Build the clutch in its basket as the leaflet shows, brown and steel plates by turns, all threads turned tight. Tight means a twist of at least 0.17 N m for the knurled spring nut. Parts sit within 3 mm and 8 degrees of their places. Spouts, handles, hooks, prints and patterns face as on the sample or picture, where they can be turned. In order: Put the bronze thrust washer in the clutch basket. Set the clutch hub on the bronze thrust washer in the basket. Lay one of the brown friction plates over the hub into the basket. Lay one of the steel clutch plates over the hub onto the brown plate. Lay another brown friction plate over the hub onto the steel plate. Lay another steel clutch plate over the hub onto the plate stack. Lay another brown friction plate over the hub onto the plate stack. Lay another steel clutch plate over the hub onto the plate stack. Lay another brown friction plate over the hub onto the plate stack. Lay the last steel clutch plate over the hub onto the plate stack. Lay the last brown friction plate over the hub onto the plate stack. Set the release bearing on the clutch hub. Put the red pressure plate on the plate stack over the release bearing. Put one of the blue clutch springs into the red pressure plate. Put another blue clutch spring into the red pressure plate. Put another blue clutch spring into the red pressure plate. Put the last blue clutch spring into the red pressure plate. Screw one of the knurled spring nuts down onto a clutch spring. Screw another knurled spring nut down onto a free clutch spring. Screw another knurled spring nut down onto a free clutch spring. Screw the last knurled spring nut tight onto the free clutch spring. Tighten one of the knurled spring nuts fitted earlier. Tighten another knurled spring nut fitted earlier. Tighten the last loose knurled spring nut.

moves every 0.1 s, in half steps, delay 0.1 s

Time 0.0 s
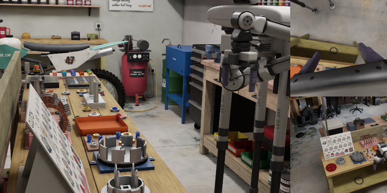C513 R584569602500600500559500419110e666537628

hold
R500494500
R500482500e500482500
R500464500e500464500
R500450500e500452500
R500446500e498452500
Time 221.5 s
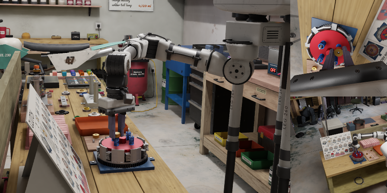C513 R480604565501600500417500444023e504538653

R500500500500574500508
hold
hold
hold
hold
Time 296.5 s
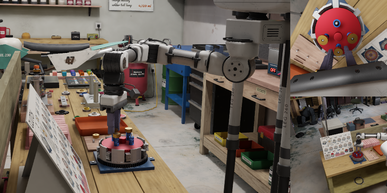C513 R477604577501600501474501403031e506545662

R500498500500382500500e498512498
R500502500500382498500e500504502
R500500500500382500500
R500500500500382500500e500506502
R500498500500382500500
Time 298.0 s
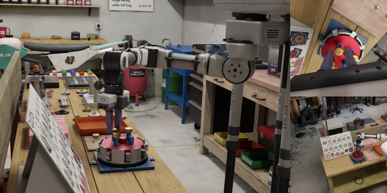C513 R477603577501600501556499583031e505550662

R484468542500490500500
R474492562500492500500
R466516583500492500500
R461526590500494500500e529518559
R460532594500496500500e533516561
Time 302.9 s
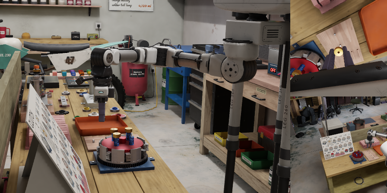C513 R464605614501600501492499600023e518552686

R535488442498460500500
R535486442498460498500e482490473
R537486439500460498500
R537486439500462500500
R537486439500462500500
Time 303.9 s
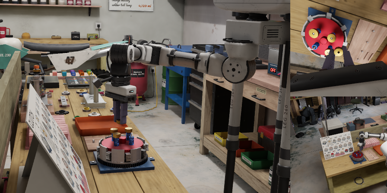C513 R483598584500600501430500572023e508548670

R535488442498460498500
R534490446500462500500e485490456
R526500456500462500500
R517510472500464500500
R507514486500474500500
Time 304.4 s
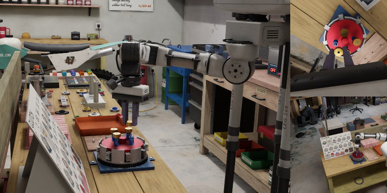C513 R491596570500600500410500544023e504548659

R503514495500484500500
R500508500500492500500
hold
hold
hold
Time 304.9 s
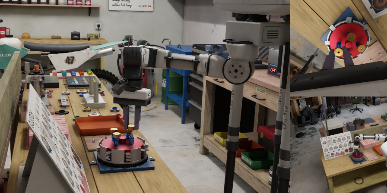C513 R492598568501600501405500531023e503550657

hold
R500502500
R500506500
R502514500
R502518500
R500520500
R498520500
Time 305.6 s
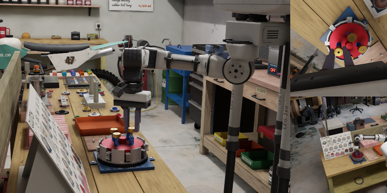C513 R492600568501600501405500531023e503551657

R500516500
R500510500
R500504500
hold
hold
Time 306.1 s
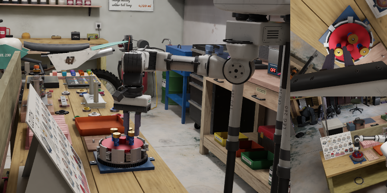C513 R492603568500600501405500531023e503553657

R500504500500546498500e501498504
R500504500500590498500
R500504500500616500500e501496504
R500504500500618500500e501496504
R500504500500620498500e502490502
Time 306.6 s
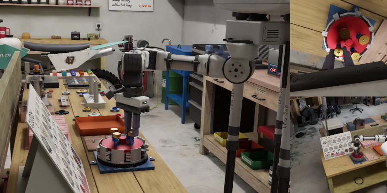C513 R492603568500600501439500579023e503552657

R500504500500620498500
R500504500500620500500
R500504500500620500500e500490500
R500504500500620500500
R500504500500618500500e501490504
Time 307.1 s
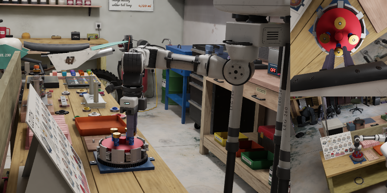C513 R492603568500600500537499593023e504550658

R500504500500618500500
R500504500500618500500e502486500
R500504500500618500500
R500504500500618500500e502486500
R500504500500620500500
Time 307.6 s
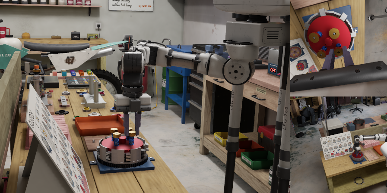C513 R492603568500600500599500516023e504547658

R500504500500620500500e500490502
R500504498500618500500e502484500
R500504498500618500500
R500504500500618498500
R500504500500618498500e502484502
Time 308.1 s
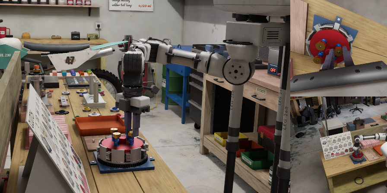C513 R492603568500600500564500423023e504544658

R500504500500618500500
R500504500500618500500
R500504498500618498500e502486500
R500504500500620498500
R500504500500620500500e504478499
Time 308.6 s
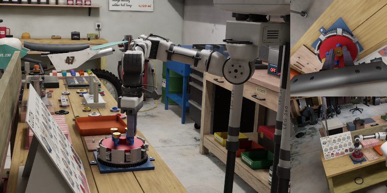C513 R492603568501600500467500405023e505540658

R500504500500618500500
R500504500500618500500e504480497
R500504500500610500510
R500504500500572500508
R500504500500530500500e502492498
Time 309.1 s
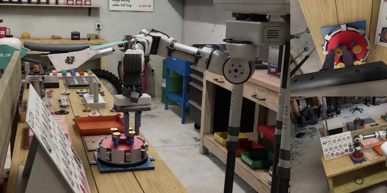C513 R492603568500600500403500475023e506535657

hold
hold
hold
hold
hold
R500500500500454500500
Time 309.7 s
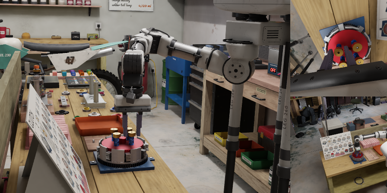C513 R492604568500600500402500481031e506534657

R500500500500408500500e496518503
R500500500500384500500
R500500500500382500500e496520501
R500500500500382500500
R498500500500382500500e498514500
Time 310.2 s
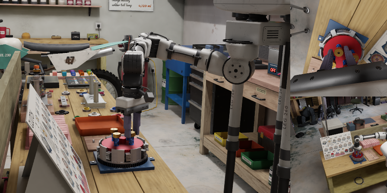C513 R492604568501600500446501416031e505538658

R500502500500382500500
R500500500500380500500e498512500
R500500500500380500500
R500500500500382500500
R500500500500382500500e498514500
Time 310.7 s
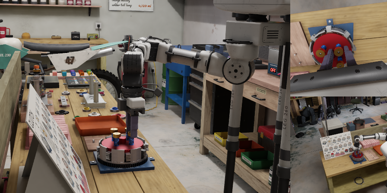C513 R492604568501600500545500411031e504542658

R500500500500382500500
R500500500500380500500e498512502
R500502500500380500500
R500500498498382502500e500508498
R500500500498382500500
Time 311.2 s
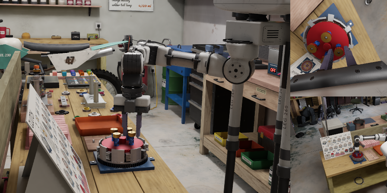C513 R492604568501600500600499494031e504546658

R500498500500382500500e500506498
R500500500500382500500
R500500500500380502500e498510498
R500500500500380500500
R500500500500382500500e500502498
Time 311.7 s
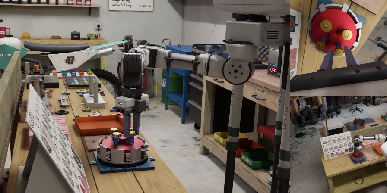C513 R492604568500600500556499583031e504550658

R500504500500382500500
R500500500498382502500e501508504
R500498500498382500500
R500500502500382500500e500502498
R500502500500380500500
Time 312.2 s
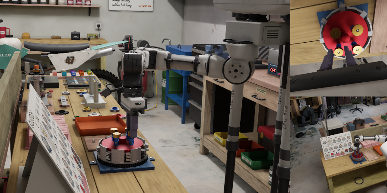C513 R492604568501600500458500591031e503552658

R500500500500380500500e500502498
R500500500500388500500
R500500500500428500500
R500500500500470500500
hold
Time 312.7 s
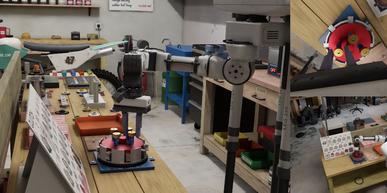C513 R492604568501600500404501530031e503553657

R500500500500500500469
hold
hold
hold
hold
hold
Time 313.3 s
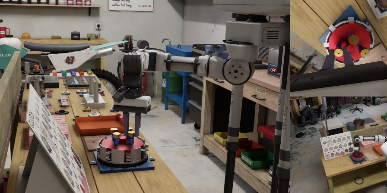C513 R492604568501600500404501529023e503553657

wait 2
R500500500500546500500e501496504
R500500500500592500500
R500500500500618500500e500490502
R500500500500618500500
R500500500500618500500e502488502
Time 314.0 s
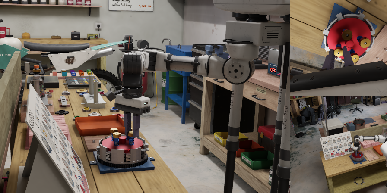C513 R492604568501600500430500572023e503553658

R500500500500618500500
R500500500500620500500e500490500
R500500500500620500500
R500500500500620500500e500490502
R500500500500618500500
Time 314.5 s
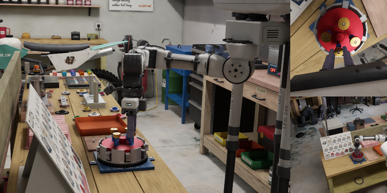C513 R492604568500600500526500596023e504550658

R500500500500618498500e502484498
R500500500500618498500
R500500500500620500500
R500500500500620498500e502486498
R500500500500618498500
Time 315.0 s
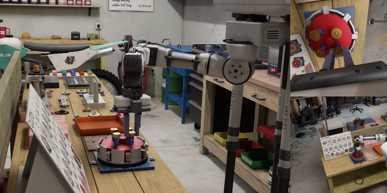C513 R492604568500600500596500526023e504548658

R500500500500618498500
R500500500500620498500e500490500
R500500500500620498500
R500500500500618498500e502482498
R500500498500618498500
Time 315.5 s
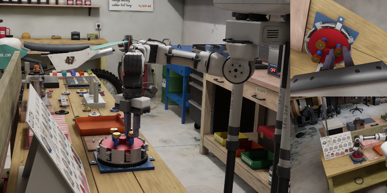C513 R492604568500600500572500430023e504544658

R500500500500620498500e504482499
R500500500500620498500
R500500500500618500500
R500500500500618500500e502482500
R500500500500618500500
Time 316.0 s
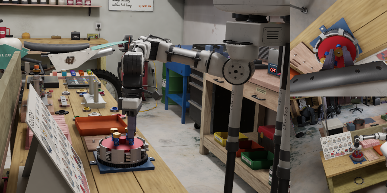C513 R492604568500600501477501403023e505541658

R500500500500620500500e504476499
R500500500500620500500
R500500500500612500510e505476497
R500500500500572500508
R500500500500530500500
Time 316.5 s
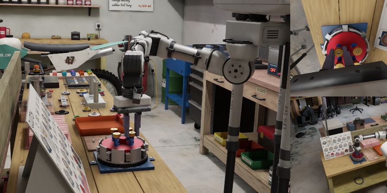C513 R492604568500600500405501469023e506535657

hold
hold
hold
hold
hold
R500500500500454500500
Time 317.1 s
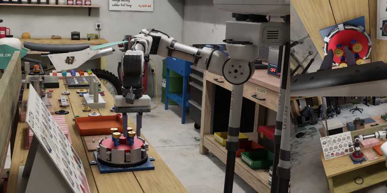C513 R492604568500600500402500482031e506534657

R500500500500408500500e496516503
R500500500500382500500
R500500500500382500500e496518503
R500500500500382500500
R500500500500382500500e496520503
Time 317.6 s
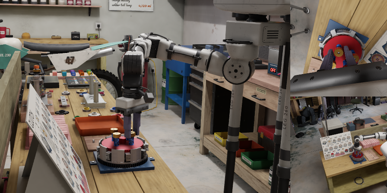C513 R492604568501600500445501416031e505539657

R500500500500380500500e498514500
R500500500500380500500
R500500500500380500500e498514500
R500500500500382500500
R500500500500382500500e498512500
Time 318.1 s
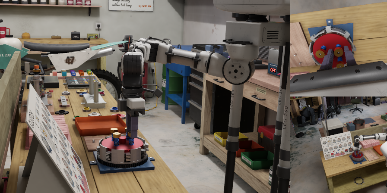C513 R492604568501600500545500411031e504543658

R500500500500382500500
R500500500500380500500e498514502
R500500500498380500500
R500500500498382500500e500508498
R500500500500382502500
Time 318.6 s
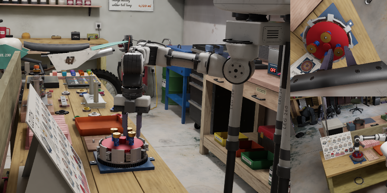C513 R492604568501600500600499493031e504547658

R500500500500380502500e499504496
R500500500500380500500
R500500500500382500500e498512502
R500500500500382500500
R500500500500382500500e500504498
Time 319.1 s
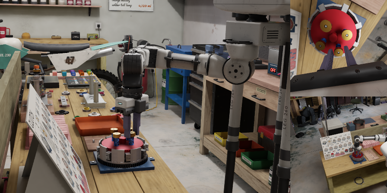C513 R492604568501600500557500582031e504550658

R500502500500380500500
R500500500498380500500e500508502
R500498500498382500500
R500500500500382502500e500504498
R500502500500382502500
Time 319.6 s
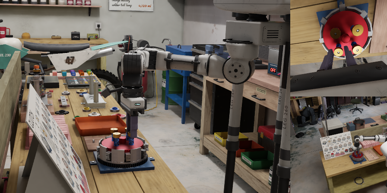C513 R492604568501600500458500591031e504552658

R500500500500380500500e500502500
R500498500500388500500
R500500500500428500500
R500502500500470500500
hold
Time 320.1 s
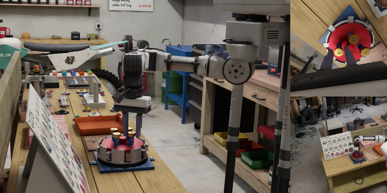C513 R492604568500600500405500530031e503553657

R500498500500500500469
hold
R500500500
hold
hold
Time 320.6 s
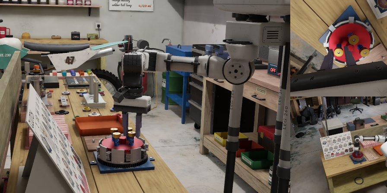C513 R492604568500600500404500529024e503553657

hold
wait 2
R500500500500546500500e501496504
R500500500500592500500
R500500500500616500500e501492504
R500500500500618500500
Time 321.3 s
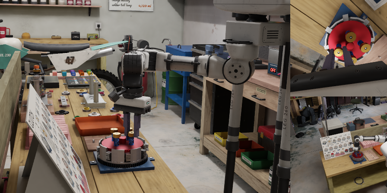C513 R492604568500600500417500556023e503553658

R500500500500620500500e501490504
R500500500500620500500
R500500500500618500500e502488502
R500500500500618500500
R500500500500618500500e502486498
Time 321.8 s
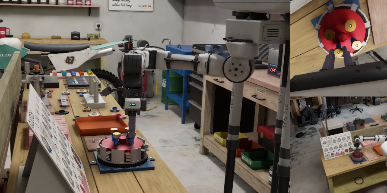C513 R492604568500600500506500600023e503551658

R500500500500620500500
R500500500500620500500e500488500
R500500500500618498500
R500500500500618498500e501490504
R500500500500618500500
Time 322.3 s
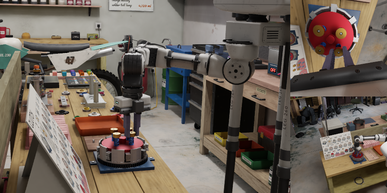C513 R492604568500600500589500546023e504549658

R500500500500620500500e502484498
R500500500500620498500
R500500500500618498500e502486500
R500500500500618498500
R500500500500618498500e502484500
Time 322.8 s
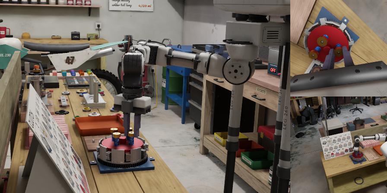C513 R492604568500600500585500447023e504546658

R500500500500620498500
R500500500500620500500e502484500
R500500500500620500500
R500500500500618500500e502484500
R500500500500618500500e504478499
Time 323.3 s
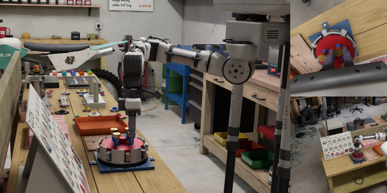C513 R492604568500600501497501400023e504542658

R500500500500618500500
R500500500500620500500e504480499
R500500500500620500500
R500500500500612500510e504480499
R500500500500572500508
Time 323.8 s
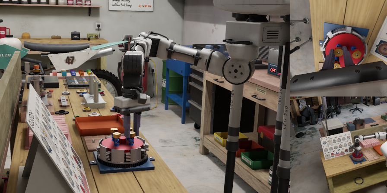C513 R492604568500600501413501452023e505537657

R500500500500530500500
hold
hold
hold
hold
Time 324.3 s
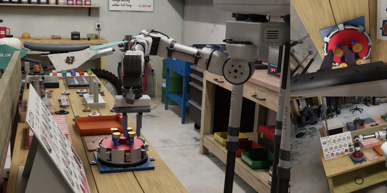C513 R492604568500600501402500482031e506535657

hold
R500500500500454500500
R500500500500408500500e496516503
R500502500500382500500
R500500500500382500500e496518503
R500500500500380500500
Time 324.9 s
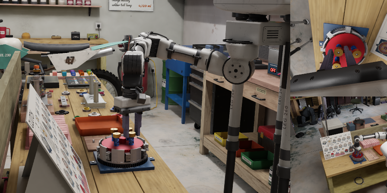C513 R492604568500600501423501436031e505538657

R500500500500380500500e498514502
R500502500500380500500
R500500500500382500500e498514500
R500500500500382500500
R500500500500382500500e498514502
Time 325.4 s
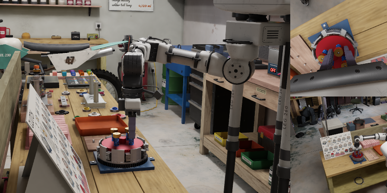C513 R492604568500600500516500401031e504543658

R500500500500382500500
R500500500500382500500e500506498
R500500500500380500500
R500500500500380500500e498512502
R500498500500380500500
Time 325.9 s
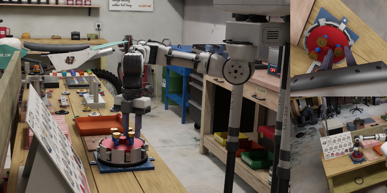C513 R492605568501600500593499463031e504546658

R500500500500382502500e500506498
R500502500500382500500
R500500500500382500500e500506498
R500498500500380500500
R500500500498380500500e500504502
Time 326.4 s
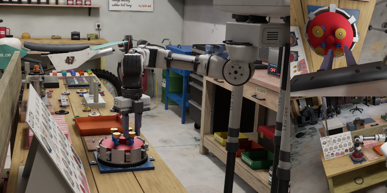C513 R492604568501600500579499561031e504549658

R500502500498380500500
R500500500500382500500
R500500500500382502500e498508498
R500500500500382502500
R500500500500382500500e500500498
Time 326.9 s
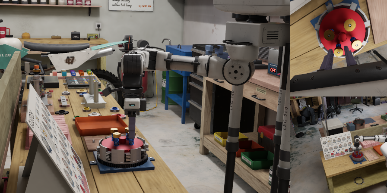C513 R492604568501600500488500599031e503552658

R500504500500380500500
R498500498500380500500e500506498
R500498500500388500500
R502498502500428500500
R500500500500470500500
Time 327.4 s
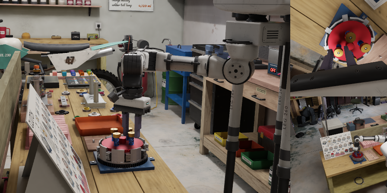C513 R492604568500600501409500541031e503553657

hold
R500500500500500500469
hold
R500500500
hold
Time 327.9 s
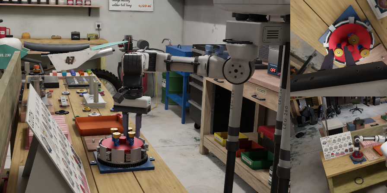C513 R492604568500600501404500528024e503554657

hold
hold
R500500500500546500500e501494504
R500500500500592500500
R500500500500618500500e501492504
R500500500500618500500e502490502
